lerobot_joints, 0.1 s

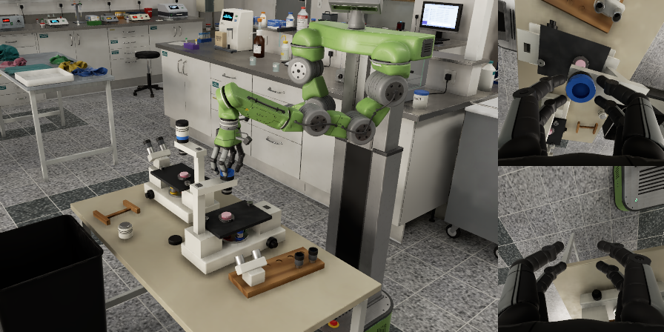R joints 76 -27 82 51 130 134 -24, 179 -572 161, 0 0 -100, 20 98 0, 50, tips 19 -33 147, 18 33 146, -18 33 146, -18 -33 146. L joints -24 35 57 23 120 148 -22, 600 -29 328, 3 -1 -100, 97 26 3, 45, tips 18 30 147, 18 -31 147, -18 -31 146, -18 31 147. Torso joints 716. Base. Camera 1476 1178 976, -58 -72 -39, -78 62 2
{"right_j1.pos": 75.5, "right_j2.pos": -27.1, "right_j3.pos": 81.8, "right_j4.pos": 51.2, "right_j5.pos": 130.4, "right_j6.pos": 134.1, "right_j7.pos": -23.9, "right_grip.pos": 39, "right_thumb_x.pos": 18.7, "right_thumb_y.pos": -32.9, "right_thumb_z.pos": 146.6, "right_index_x.pos": 18.4, "right_index_y.pos": 32.7, "right_index_z.pos": 146.4, "right_middle_x.pos": -18.4, "right_middle_y.pos": 32.7, "right_middle_z.pos": 146.4, "right_ring_x.pos": -18.4, "right_ring_y.pos": -32.6, "right_ring_z.pos": 146.4, "left_j1.pos": -23.7, "left_j2.pos": 34.9, "left_j3.pos": 57.0, "left_j4.pos": 22.8, "left_j5.pos": 119.7, "left_j6.pos": 147.7, "left_j7.pos": -21.6, "left_grip.pos": 36, "left_thumb_x.pos": 18.4, "left_thumb_y.pos": 30.5, "left_thumb_z.pos": 146.6, "left_index_x.pos": 18.4, "left_index_y.pos": -30.9, "left_index_z.pos": 146.7, "left_middle_x.pos": -18.4, "left_middle_y.pos": -31.1, "left_middle_z.pos": 146.3, "left_ring_x.pos": -18.4, "left_ring_y.pos": 31.1, "left_ring_z.pos": 146.6, "t1.pos": 715.8, "forward.pos": 0.0, "left.pos": 0.0, "turn_left.pos": 0.0}

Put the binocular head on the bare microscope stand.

{"right_j1.pos": 75.5, "right_j2.pos": -27.2, "right_j3.pos": 81.8, "right_j4.pos": 51.3, "right_j5.pos": 130.4, "right_j6.pos": 134.1, "right_j7.pos": -23.9, "right_grip.pos": 40, "right_thumb_x.pos": 18.7, "right_thumb_y.pos": -33.4, "right_thumb_z.pos": 146.6, "right_index_x.pos": 18.4, "right_index_y.pos": 33.4, "right_index_z.pos": 146.4, "right_middle_x.pos": -18.4, "right_middle_y.pos": 33.4, "right_middle_z.pos": 146.5, "right_ring_x.pos": -18.4, "right_ring_y.pos": -33.4, "right_ring_z.pos": 146.4, "left_j1.pos": -22.1, "left_j2.pos": 35.5, "left_j3.pos": 62.5, "left_j4.pos": 17.9, "left_j5.pos": 117.1, "left_j6.pos": 151.0, "left_j7.pos": -27.3, "left_grip.pos": 51, "left_thumb_x.pos": 18.4, "left_thumb_y.pos": 42.2, "left_thumb_z.pos": 146.6, "left_index_x.pos": 18.4, "left_index_y.pos": -41.5, "left_index_z.pos": 146.7, "left_middle_x.pos": -18.4, "left_middle_y.pos": -41.7, "left_middle_z.pos": 146.3, "left_ring_x.pos": -18.4, "left_ring_y.pos": 41.7, "left_ring_z.pos": 146.6, "t1.pos": 715.8, "forward.pos": 0.0, "left.pos": 0.0, "turn_left.pos": 0.0}
